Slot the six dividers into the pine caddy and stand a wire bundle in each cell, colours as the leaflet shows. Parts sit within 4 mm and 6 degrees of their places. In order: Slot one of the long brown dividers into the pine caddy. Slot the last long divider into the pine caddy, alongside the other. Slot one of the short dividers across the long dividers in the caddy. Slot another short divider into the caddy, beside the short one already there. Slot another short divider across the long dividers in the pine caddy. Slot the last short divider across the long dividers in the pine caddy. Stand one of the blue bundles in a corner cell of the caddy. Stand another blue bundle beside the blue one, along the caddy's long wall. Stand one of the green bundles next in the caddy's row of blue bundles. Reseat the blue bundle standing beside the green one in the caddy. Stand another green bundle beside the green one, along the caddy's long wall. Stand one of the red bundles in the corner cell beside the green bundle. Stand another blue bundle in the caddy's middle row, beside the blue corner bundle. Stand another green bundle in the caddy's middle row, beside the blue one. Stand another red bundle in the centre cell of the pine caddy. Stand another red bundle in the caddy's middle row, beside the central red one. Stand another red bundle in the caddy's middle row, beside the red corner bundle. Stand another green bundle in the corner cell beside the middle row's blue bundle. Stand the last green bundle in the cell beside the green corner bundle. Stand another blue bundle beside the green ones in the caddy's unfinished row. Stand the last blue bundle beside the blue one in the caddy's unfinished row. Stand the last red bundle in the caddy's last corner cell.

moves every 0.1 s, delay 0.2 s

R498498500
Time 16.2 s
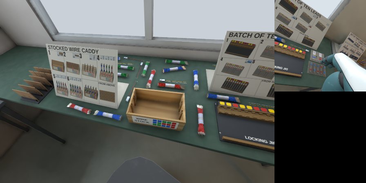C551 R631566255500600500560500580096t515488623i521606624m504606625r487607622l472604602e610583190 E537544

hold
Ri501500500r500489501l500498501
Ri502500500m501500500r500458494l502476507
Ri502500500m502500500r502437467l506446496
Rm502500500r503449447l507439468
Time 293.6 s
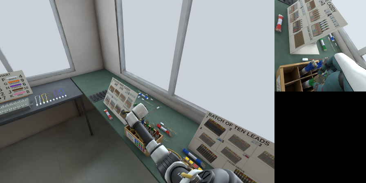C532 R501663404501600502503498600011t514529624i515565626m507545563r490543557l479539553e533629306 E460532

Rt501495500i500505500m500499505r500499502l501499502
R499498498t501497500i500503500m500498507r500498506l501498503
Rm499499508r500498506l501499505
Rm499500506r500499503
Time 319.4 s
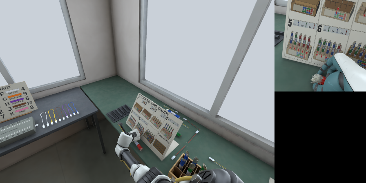C532 R488693399473587541584500555011t515528624i515565626m507544570r490541562l479540556e514634294 E460532

R498447501489500492500
R498450501485500490500
R497453503483500489500
R497460502483500489500
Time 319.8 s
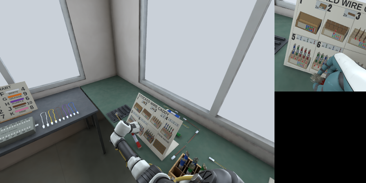C532 R488675399482594528584500555011t515529624i515565626m507544569r490541562l479540556e511631299 E460532

R498467502485500490500
R498474501487500491500
R499480501490500493500
R499484500492500495500
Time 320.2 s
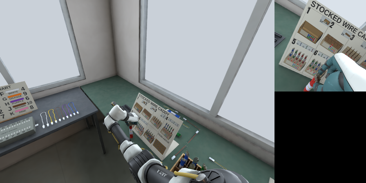C533 R488662399495600507584500555011t515529624i516565626m507544569r490541562l479540556e503622308 E460532

R500491499496500497500
Rt502504499l500500499
R500498498
hold
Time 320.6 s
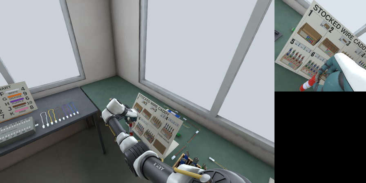C533 R488659399500600500584500555011t515528624i515565626m507544569r490541562l479540556e500617312 E460532

hold
hold
R499493499498497501500t500506499i500494499
R498487498497494503500t500511497i501489497m500500499r500500499
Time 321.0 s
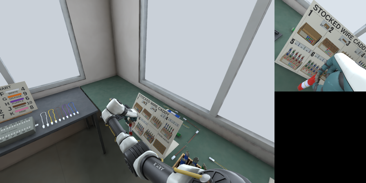C533 R488658399500600500584500555011t516528624i515565625m507544569r490541562l479540556e500617312 E460532

R498480499496490505500t501517495i503483495m500500497r500501497l500501498
R497477498495488505500t501518495i503482494
R496473498494485505500m500500497r500501497l501501498
R496473497495483506500m500500497r500501497l500501498
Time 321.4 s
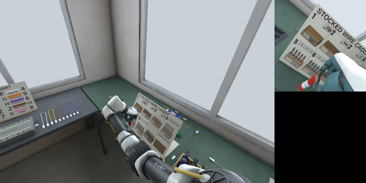C533 R487652399495600494576508565009t516529624i516564626m507544567r490542559l478540554e503618313 E460532

R497473497496482506500m500500497l500501498
R496474496497482505500m500501498
R496474496498482504500
R496474496499482504500
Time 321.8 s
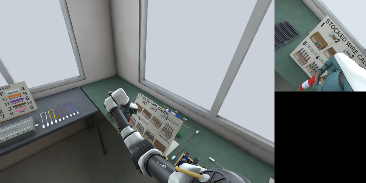C533 R485642398490599486557517580009t516530624i515564625m507544564r490543557l478542552e506617314 E460532

R496475495499481503500
R497475495500481503500
R497476494501481503500
R497476494502481502500
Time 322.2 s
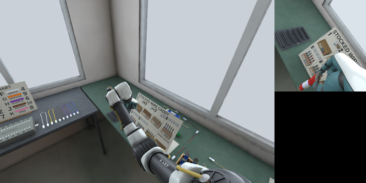C533 R483633396490598482533520592010t516530624i515564625m507545563r490543557l478542552e509617316 E460532

R497476494503481501500
R496476493503481501500
R497477493504482501500
R497478493504482501500
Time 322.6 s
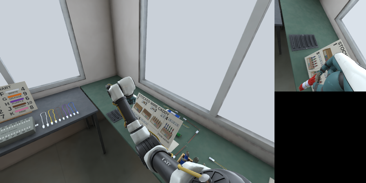C533 R482624394493598483506517598010t516530624i515564625m507545563r490543557l478542552e512616318 E460532

R497478492505482500500
R497478492505482500500
R497478492506482499500
R497479492506483499500
